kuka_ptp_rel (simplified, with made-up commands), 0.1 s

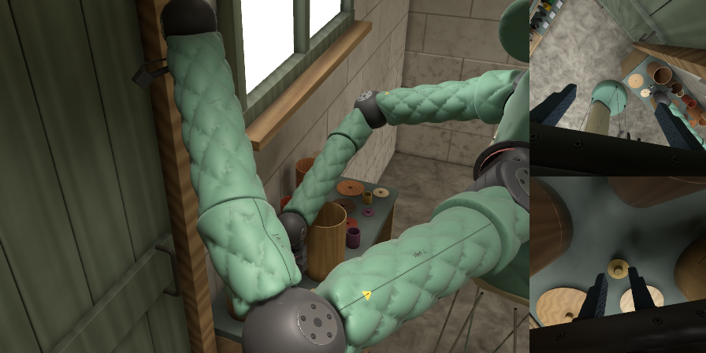R joints 67 20 -103 104 63 -76 90, 595 88 41, 0 0 -100, 0 -100 0, 30. L joints 123 74 -88 115 -66 116 -98, 565 459 717, 0 0 -100, 58 -81 0, 110. Torso joints 771. Camera 23 1156 1220, 43 -71 -55, -87 -49 -4

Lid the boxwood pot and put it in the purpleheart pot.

R: PTP_REL {A1 -0.32, A2 0.02, A3 -0.13, A4 -0.32, A5 -0.30, A6 0.28, A7 -0.17}
